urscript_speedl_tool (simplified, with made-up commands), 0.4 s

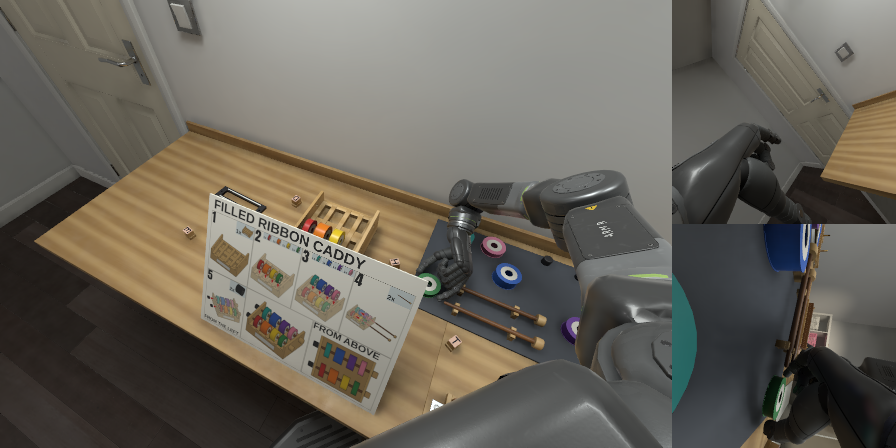R 228 645 358, -73 60 -33, 42 0 -91, 43, tips 15 7 125, 15 87 126, 6 44 74, -10 40 66, -22 39 59. L -622 334 172, -20 82 53, 28 57 -77, 72, tips 15 12 123, 15 -105 124, 6 -44 74, -10 -40 66, -22 -39 60. Base. Head -20 50. Camera 669, 0 77 64, 100 0 0

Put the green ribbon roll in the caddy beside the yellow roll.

right: speedl(in_tool([0.008, 0.000, 0.006, 0.00, 0.00, 0.00]), a=5)
right: rq_move(158)
right: set_thumb([0.001, 0.011, 0.000])
right: set_index([0.000, -0.013, 0.000])
right: set_middle([0.000, 0.000, 0.000])
right: set_ring([0.000, 0.000, 0.000])
right: set_little([0.000, 0.000, 0.000])
left: speedl(in_tool([0.000, 0.000, 0.000, 0.00, 0.00, 0.00]), a=5)
left: rq_move(65)
left: set_thumb([0.000, 0.000, 0.000])
left: set_index([0.000, 0.000, 0.000])
left: set_middle([0.000, 0.000, 0.000])
left: set_ring([0.000, 0.000, 0.000])
left: set_little([0.000, 0.000, 0.000])
set_base([0.000, 0.000, 0.000])
set_head([0.00, 0.00])
